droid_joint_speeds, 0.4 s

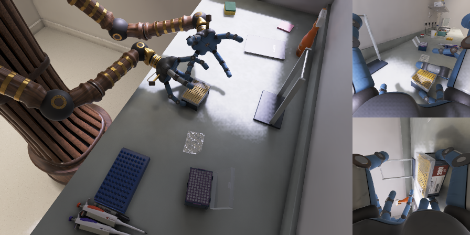R joints -7 52 -82 77 -28 -88 -44, 806 212 87, 98 -12 -19, -5 72 -69, 161, tips 0 -87 179, 92 -2 177, -1 93 177, -88 0 179. L joints 34 33 -15 75 -86 78 -118, 849 292 162, 53 -85 -1, -59 -38 71, 195, tips 0 137 159, 137 0 162, 0 -137 162, -138 0 162. Torso joints 369. Camera 1002 -413 823, -22 50 -84, 91 42 1

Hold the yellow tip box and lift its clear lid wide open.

[0.00, -0.01, -0.01, -0.01, -0.01, 0.01, 0.01, 0.35, 0.000, 0.042, -0.001, -0.052, -0.009, 0.004, -0.010, -0.053, 0.004, 0.049, 0.000, -0.002, -0.03, -0.03, -0.01, -0.02, 0.00, -0.04, -0.04, 0.00, 0.000, 0.000, 0.000, 0.000, 0.000, 0.000, 0.000, 0.000, 0.000, 0.000, 0.000, 0.000, 0.000]
